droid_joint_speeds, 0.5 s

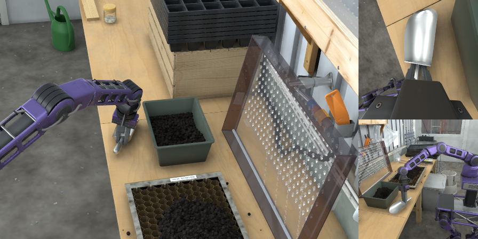R joints -31 65 15 55 1 57 -29, 521 461 23, -10 23 -97, 90 -40 -18, 17. Torso joints 51. Camera 337 -1166 1320, 19 78 -59, 98 -21 3

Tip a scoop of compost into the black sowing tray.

[0.00, 0.00, 0.00, 0.00, 0.00, 0.00, 0.00, 1.00, 0.000]
